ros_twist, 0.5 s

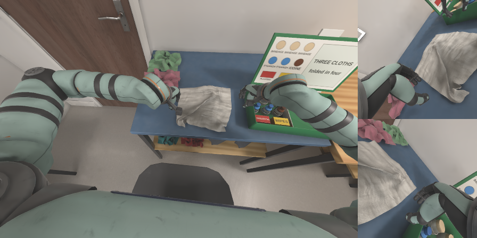R 475 -238 908, 0 0 -100, 99 12 0, 34, tips 13 16 104, 18 63 105, 3 63 105. L 420 61 927, 0 0 -100, -96 28 0, 32, tips 13 -17 104, 18 -61 105, 3 -62 105. Base. Head 6 54. Camera 132 7 1341, 46 6 -88, 10 -99 -1

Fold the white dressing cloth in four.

right_twist: {linear: {x: 0.000, y: 0.013, z: -0.010}, angular: {x: 0.00, y: 0.00, z: -0.03}}
right_gripper: {position: 0.034}
right_thumb: {thumb_x: 0.000, thumb_y: 0.000, thumb_z: 0.000}
right_index: {index_x: 0.000, index_y: 0.000, index_z: 0.000}
right_middle: {middle_x: 0.000, middle_y: 0.000, middle_z: 0.000}
left_twist: {linear: {x: 0.015, y: -0.006, z: -0.018}, angular: {x: 0.00, y: 0.00, z: 0.10}}
left_gripper: {position: 0.034}
left_thumb: {thumb_x: 0.000, thumb_y: 0.006, thumb_z: 0.000}
left_index: {index_x: 0.000, index_y: -0.003, index_z: 0.000}
left_middle: {middle_x: 0.000, middle_y: -0.001, middle_z: 0.000}
cmd_vel: {linear: {x: 0.000, y: 0.000}, angular: {z: 0.000}}
head: {pan: 0.00, tilt: 0.00}
